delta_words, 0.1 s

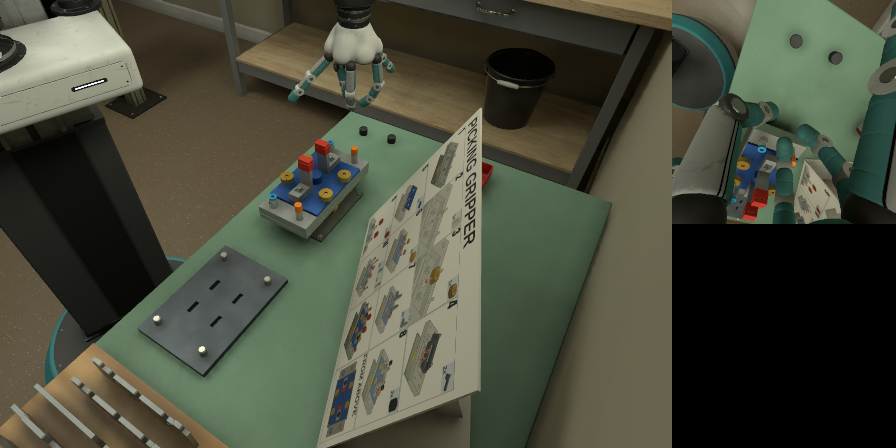R 25 499 810, 0 100 0, 48 0 -88, 29, tips 0 -22 147, 113 -37 129, 13 18 147, -13 18 146, -113 -37 129. Base. Camera 636, -1 73 68, 100 2 0

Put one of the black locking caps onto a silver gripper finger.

R right 17 down 31 away 39 ccw 17 close 1t500500500i501500500m500500500r500500500l500500500 B500500500
